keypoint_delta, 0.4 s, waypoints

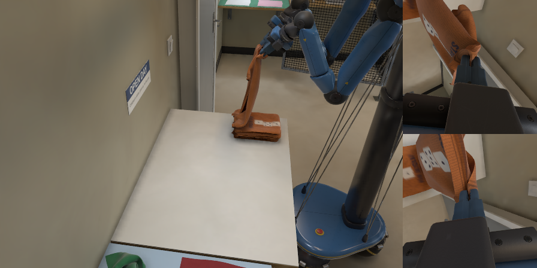R 285 562 1532, -64 77 -8, -77 -63 11, 4. L 268 553 1410, -53 72 45, -77 -63 10, 4. Base. Camera 1023, 0 57 82, 100 0 0

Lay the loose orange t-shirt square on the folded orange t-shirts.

R585589507551523478553538478 L589587508539540479553532477 B500500500
